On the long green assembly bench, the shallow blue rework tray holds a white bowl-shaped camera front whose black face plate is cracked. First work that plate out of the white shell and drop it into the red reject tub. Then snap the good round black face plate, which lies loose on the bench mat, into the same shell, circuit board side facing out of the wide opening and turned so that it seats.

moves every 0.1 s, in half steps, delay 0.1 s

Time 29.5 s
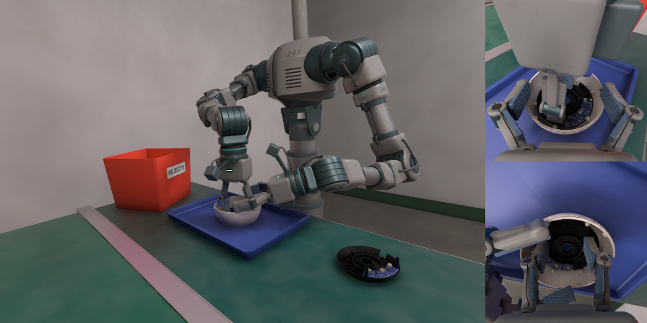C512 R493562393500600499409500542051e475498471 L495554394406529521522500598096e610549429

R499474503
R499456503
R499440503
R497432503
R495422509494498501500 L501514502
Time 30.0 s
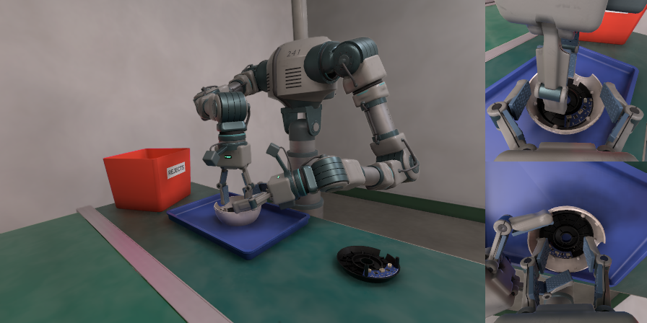C512 R493550393500600499409500542050e472493471 L495554394406529521522500598096e610549429

R492416517488494503500 L501506502
R487412525481492506500 L501492502501498493500
R485410535475490507500 L504480498504496489500e498498495
R481414550471490509500e430484563 L507472497509490485500e496498491
R478422563469488510500 L509470496512486479500e498498486
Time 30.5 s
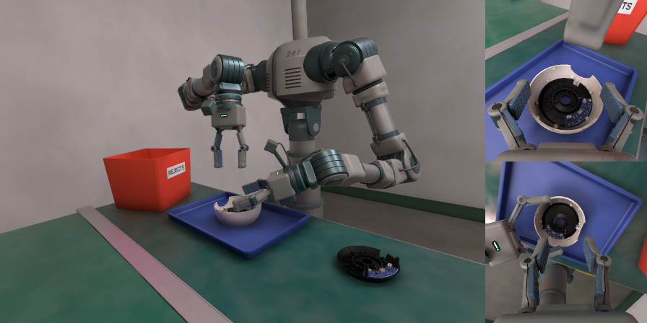C512 R489528401494598479406502535050e455485483 L496551393408535518518495598096e611549428

R475436575467488510500 L512478492514480474500e493498484
R474446582467488510500 L513486490516478468500e486500484
R473454589467486510500 L515492489520476467500
R473458591467486510500 L517492488519474465500
R476462583471488509500 L517492488519474465500
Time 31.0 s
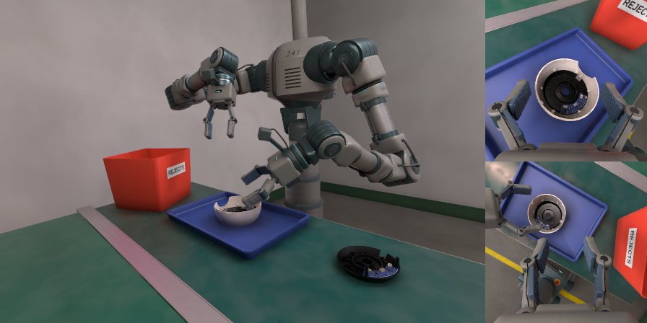C512 R482513422490585449403501522050e438485510 L499548390419558508493476597096e607549423

R479468571475490507500 L517492488519476465500
R486478550483494506500 L517494488521476464500
R491486533490496502500 L517494488521476464500
R496492515 L517492488519476465500
R500496504498500501500 L517492488519476465500e460484450
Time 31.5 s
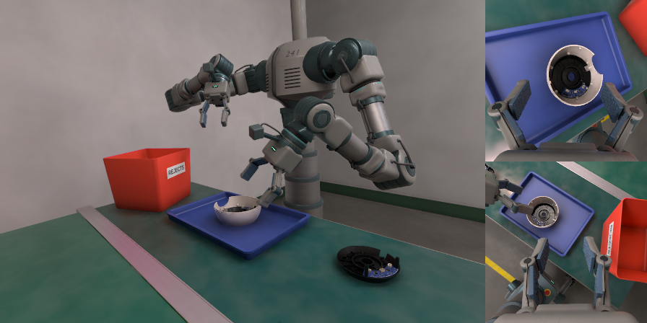C512 R478508434490577437401500517050e434486527 L504547387440580505462466586096e597547413

R503498501 L516494491519476465500e473472435
L515496493520476467500e481464425
L513500494519476465500e482460427
L510504498519476465500e480460437
L506506499517478470500e481464449
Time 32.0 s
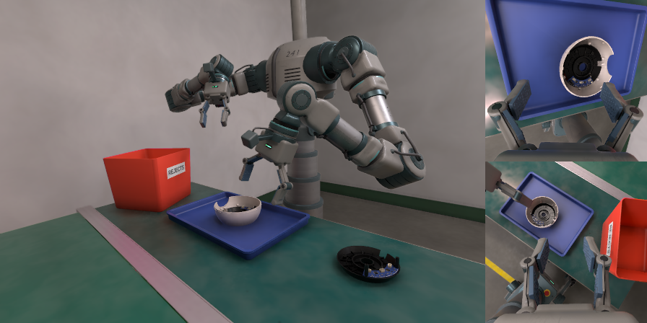C512 R478508434489576436401500517050e434486527 L507547384466594510433469567096e591538395

L505510502515482476500e483472462
L503508503511486482500e487480475
L502502504508492488500e489488485
L502500504
hold
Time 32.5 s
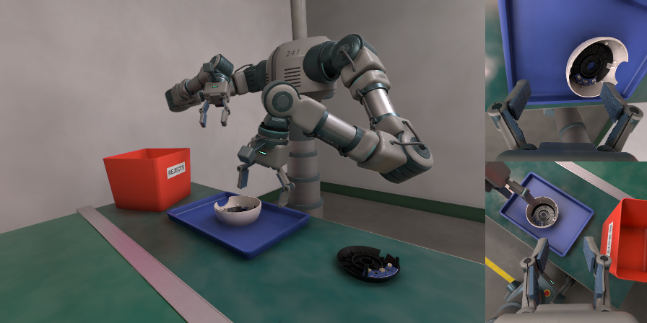C512 R479508434489576436401500517050e434486527 L508549384479596516422474557096e589533389

hold
hold
L501496502500500500460
L501496502500498500460
L501496502500498500460
L501498502500500500460
